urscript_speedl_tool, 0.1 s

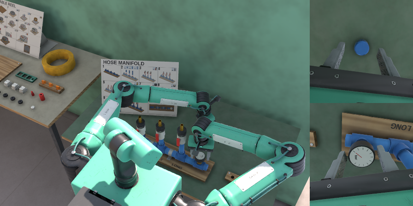R 147 1342 963, 0 100 0, -98 0 20, 62. L 207 1387 1187, 19 98 10, 43 1 -90, 65. Base. Camera 1443, -3 71 70, 100 5 0

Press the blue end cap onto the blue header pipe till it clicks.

speedl(in_tool([0.000, 0.000, 0.000, 0.00, 0.00, -1.95]), a=5) # right
rq_move(112) # right
speedl(in_tool([0.000, 0.000, 0.000, 0.00, 0.00, 0.00]), a=5) # left
rq_move(104) # left
set_base([0.000, 0.000, 0.00])
